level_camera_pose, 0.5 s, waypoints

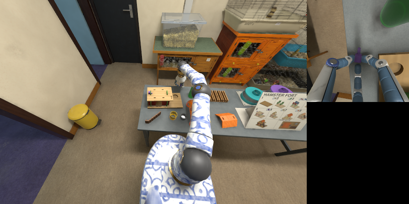R 262 723 715, 16 98 15, -58 21 -79, 16, tips 0 -15 147, 11 9 147, -17 10 146. Base. Camera 784, 0 81 58, 100 0 0
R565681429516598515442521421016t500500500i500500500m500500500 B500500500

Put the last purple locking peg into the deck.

R562669423508599509404510473001t500511495i488485491
